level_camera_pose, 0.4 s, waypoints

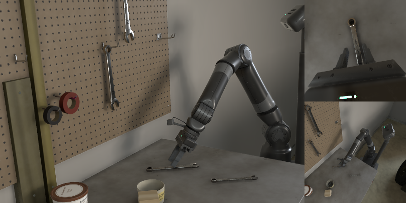R 53 586 1374, -55 83 -7, -12 1 99, 43. Camera 619, -1 24 97, 100 5 0
R513646593445583493488501599043

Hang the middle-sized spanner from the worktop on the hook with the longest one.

R513652594
